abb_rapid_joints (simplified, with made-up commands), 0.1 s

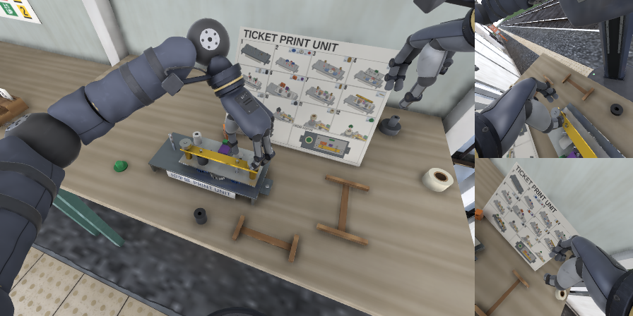R joints 115 69 -86 121 81 -89 56, 485 -296 1135, 0 0 -100, 100 -9 0, 36, tips 15 21 125, 23 72 125, 6 73 125, -10 40 66, -21 39 59. L joints 78 18 -67 87 111 -92 -57, 450 -25 1006, -5 4 -100, 63 78 0, 38, tips 15 -20 124, 24 -74 125, 7 -73 125, -10 -40 66, -21 -39 60. Torso joints 667. Base. Head 0 50. Camera 139 -11 1376, 64 1 -77, 0 -100 -1
T_ROB_R: MoveAbsJ [115.2,68.8,-85.6,121.4,80.8,-89.0,56.4], v10, fine, tool0;
T_ROB_R: g_MoveTo 36.4;
T_ROB_R: Set_thumb [15.0,21.2,124.5];
T_ROB_R: Set_index [23.3,72.2,125.1];
T_ROB_R: Set_middle [6.1,72.8,125.2];
T_ROB_R: Set_ring [-9.7,40.5,65.9];
T_ROB_R: Set_little [-21.1,39.5,59.3];
T_ROB_L: MoveAbsJ [77.6,17.8,-66.6,87.5,110.8,-92.1,-56.9], v10, fine, tool0;
T_ROB_L: g_MoveTo 38.3;
T_ROB_L: Set_thumb [15.0,-20.3,124.1];
T_ROB_L: Set_index [23.6,-73.6,125.4];
T_ROB_L: Set_middle [6.7,-73.5,124.9];
T_ROB_L: Set_ring [-9.7,-40.4,66.1];
T_ROB_L: Set_little [-21.5,-39.1,59.9];
Set_torso [667.2];
Set_base [0.0,0.0,0.0];
Set_head [0.0,50.0];

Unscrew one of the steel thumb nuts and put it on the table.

T_ROB_R: g_MoveTo 36.7;
T_ROB_R: Set_thumb [14.8,20.5,124.4];
T_ROB_R: Set_middle [6.0,72.8,125.1];
T_ROB_R: Set_ring [-9.8,40.2,66.0];
T_ROB_R: Set_little [-20.8,39.5,59.5];
T_ROB_L: MoveAbsJ [77.5,14.2,-66.9,82.9,109.6,-93.1,-64.5], v200, fine, tool0;
T_ROB_L: g_MoveTo 38.5;
T_ROB_L: Set_thumb [15.2,-20.1,124.1];
T_ROB_L: Set_middle [6.3,-73.1,125.0];
T_ROB_L: Set_ring [-9.7,-40.0,65.9];
T_ROB_L: Set_little [-21.3,-39.1,60.0];
